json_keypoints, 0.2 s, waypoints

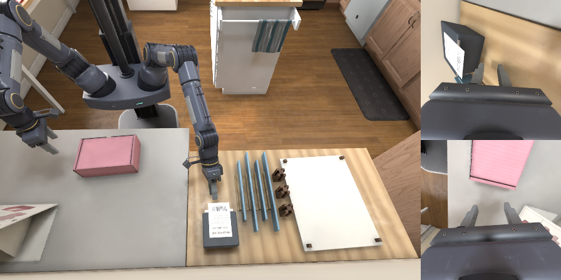R 522 -192 171, 0 0 -100, 97 23 0, 60. L 768 362 34, 71 0 -70, -70 -12 -71, 30. Base. Camera 996 295 839, -50 11 -86, 18 98 2
{"right": {"points": [522.5, -192.1, 290.7, 483.7, -201.2, 170.7, 561.1, -182.9, 170.7]}, "left": {"points": [682.0, 361.9, 118.5, 750.3, 358.5, 16.8, 785.1, 364.5, 52.2]}, "base": [0.0, 0.0, 0.000]}

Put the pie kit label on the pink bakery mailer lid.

{"right": {"points": [521.4, -192.7, 291.8, 483.1, -201.9, 171.6, 560.6, -183.8, 171.9]}, "left": {"points": [665.1, 382.4, 138.9, 763.4, 373.3, 66.3, 784.2, 372.3, 111.8]}, "base": [-0.1, -0.1, -0.001]}
